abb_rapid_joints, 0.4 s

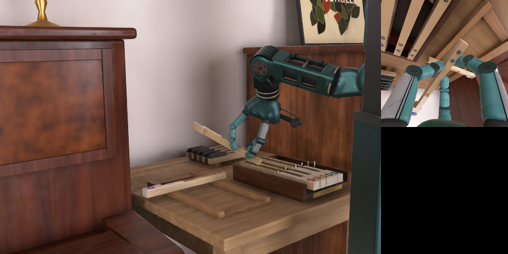R joints -56 -7 113 -26 -98 -73, 269 251 107, 1 40 -92, -64 71 30, 28, tips 0 -9 152, 25 14 152, -25 14 152. Torso joints 811. Base. Camera -845 481 371, 98 -7 -17, -8 -100 -2
MoveAbsJ [-56.0,-7.5,113.2,-25.9,-98.0,-73.3], vmax, fine, tool0;
g_MoveTo 27.6;
Set_thumb [0.0,-9.3,152.4];
Set_index [24.7,14.3,152.3];
Set_middle [-24.7,14.3,152.4];
Set_torso [811.0];
Set_base [0.0,0.0,0.0];

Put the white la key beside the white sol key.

MoveAbsJ [-52.0,-11.0,115.6,-17.8,-106.8,-28.0], vmax, fine, tool0;
g_MoveTo 12.7;
Set_thumb [0.0,3.7,145.5];
Set_index [17.1,10.5,149.7];
Set_middle [-18.3,10.4,150.3];
Set_base [0.2,0.0,0.0];
